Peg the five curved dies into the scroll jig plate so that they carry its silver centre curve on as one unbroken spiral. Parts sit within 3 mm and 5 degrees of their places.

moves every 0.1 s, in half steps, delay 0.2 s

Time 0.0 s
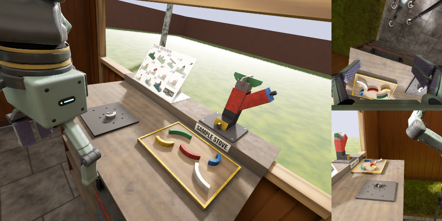C531 R463553289500600500413500550120e417527359

hold
B503497500
B512490500
B523481500
B534472500
B541466500
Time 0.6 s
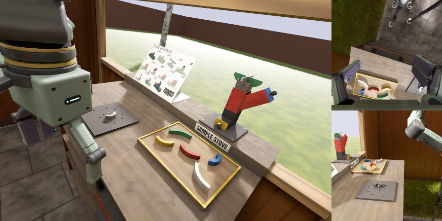C531 R466553290500600500413500550120e419527360

B544463500
B542465500
B537469500
B530476500
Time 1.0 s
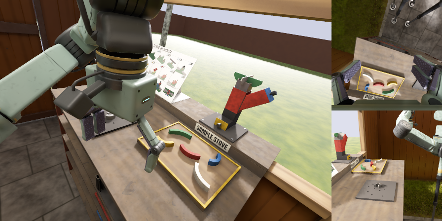C531 R487553298500600500413500550120e438527367

B519484500
hold
hold
hold
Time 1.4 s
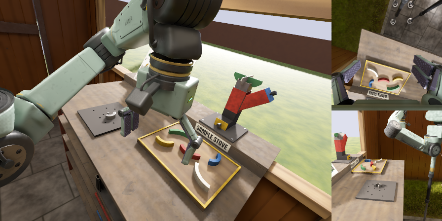C531 R501554304500600500413500550120e454527373

hold
hold
hold
R511504509500514500460
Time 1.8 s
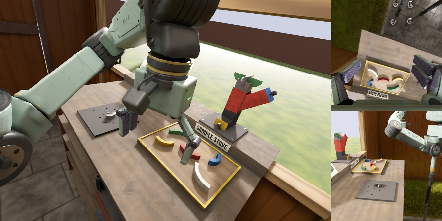C531 R500553303500600500413500550120e454527373

R525510522500530500460
R541516534500548500460e505516507
R553518544500562500460e489500505
R561520552500572500460e493504505
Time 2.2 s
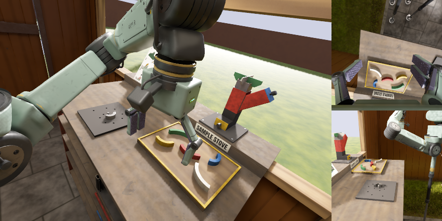C531 R503555306500600500421500561112e455530373

R568522558500580500460e502512503
R570524558502582499460e504508502
R569524556500582497460e504502499
R568522558500582497468e512508499
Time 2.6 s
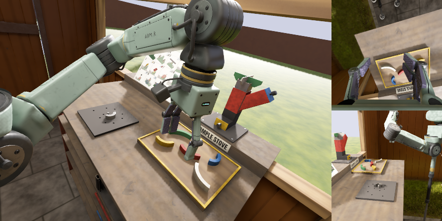C531 R516559317499600500462500593077e455531374

R568524558500580497500e520518498
R570524558502582499500e521512495
R570524558502582499500e526514492
R569522556502582499500e524504488
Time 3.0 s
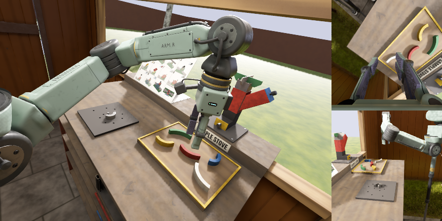C531 R530564328500600499519501598041e458534374

R569524556499582498500e526508489
R568522558500582497500e531514488
R568526558500582497500e540526487
R570530558502582499500e543528482
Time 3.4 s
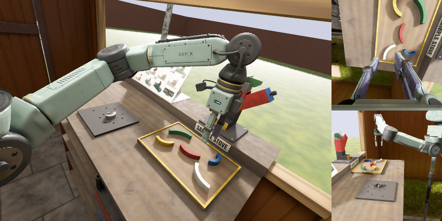C531 R544569340499600499570501571041e463535372

R570534558502582499500e545526478
R569540556500582497500e544526476
R566546556500578497500
R560554551502570499500
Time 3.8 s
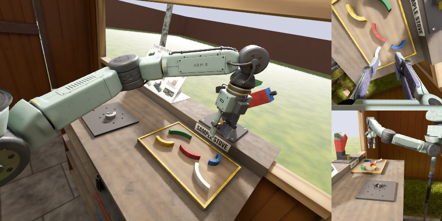C531 R558575352499600499598501521041e472541368

R550560540502560499500
R537562528500544497500
R523560518500526497500
R511546509
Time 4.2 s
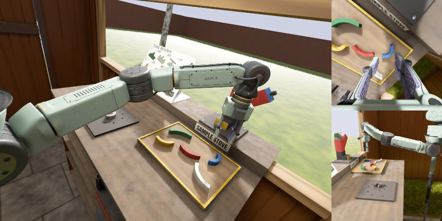C531 R569586362499600499596501474041e482547363

R504532502502504499500e495512506
R502516499e493500505
R500508500
hold
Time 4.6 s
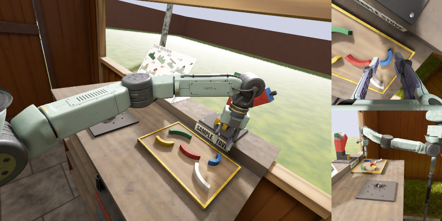C531 R571595363500600500594500466041e483552363

hold
hold
R504516492500500500495
R508536487500500500487
R510554483
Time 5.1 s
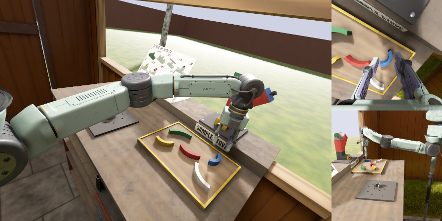C531 R571596363500600500594500466041e482552363

R510560483
R505556487
R503546493500500497500
R500534500
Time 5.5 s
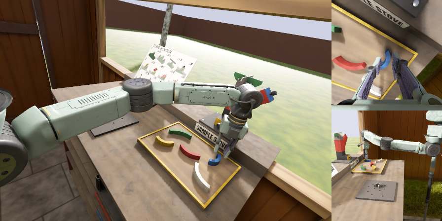C531 R573605360500600500594500466028e484557363

R500524500
hold
hold
R500500500500500500472
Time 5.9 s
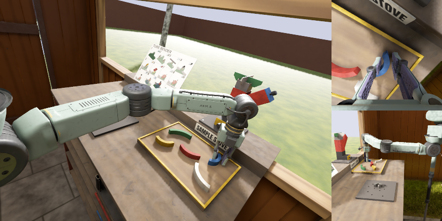C531 R573613359501600500594499466028e483562364

hold
hold
hold
hold
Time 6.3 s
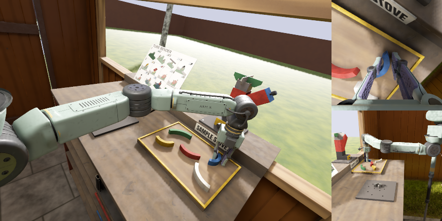C531 R573613359501600500594499466024e483562364

R500500500
hold
hold
R500480500e503482498
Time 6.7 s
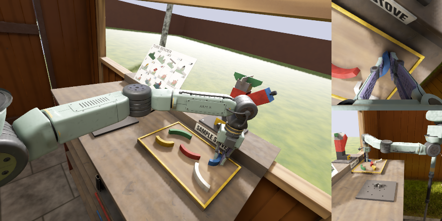C531 R573613359501600500594500466015e483562364

R498456501500498500500
R489430505500492500500
R474422511498484501500
R450426523498472501500
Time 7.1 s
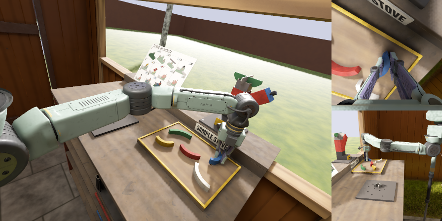C531 R573609360501600500594500467015e483559364

R427442532498460501500e437470547
R408460540500448500500e412478559
R397478545498442501500e403490561
R391490547498438501500e397488555
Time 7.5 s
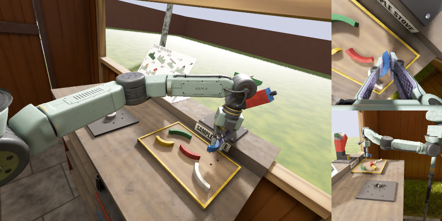C531 R564595364501600500599499485015e475553370

R390498548500436503500e390476546
R387498548500436503500e384474537
R385500549497434502500e387484531
R387500548497436502500e385496525
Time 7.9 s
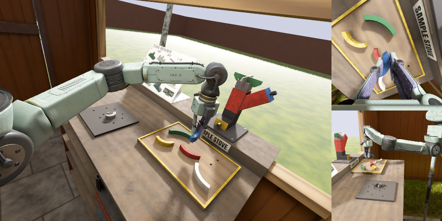C531 R542592373501600501596499528015e453549381

R388500550498436501500e389496517
R387500548498434501500e386496509
R385500549498434501500e388492501
R388500550498436501500
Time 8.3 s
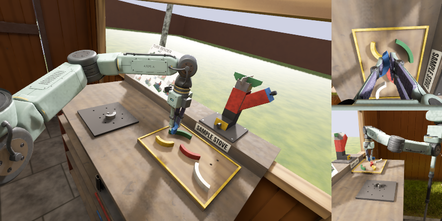C531 R519592383500600500574499567015e430547386

R386498551500434503500
R385498549500434503500e396494481
R389498547498436501500e401492474
R388498550500436500500e405492469
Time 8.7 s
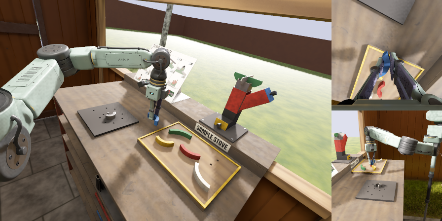C531 R495592393500600500535500594015e406547386

R386500551500434500500e407496465
R385500549500434503500e415496462
R390500546500438503500e424498461
R387502548501436502500e426498457
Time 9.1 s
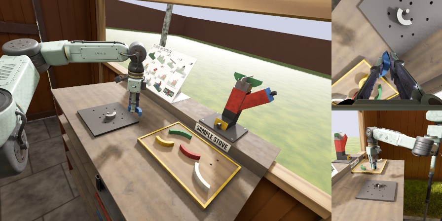C531 R472592403500600500489500599015e386546379

R393504546500438500500e434500458
R401514543500444500500e443502462
R418522536500454500500e456508470
R438534527501464502500e468514479
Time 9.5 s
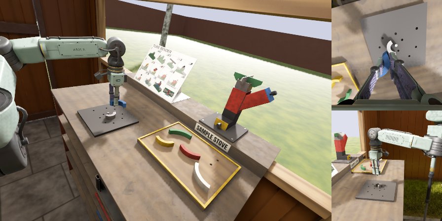C531 R449593413500600500446500584015e370546371

R459538519501476502500e478516486
R481534508500488500500
R494526502500496500500
R500514500
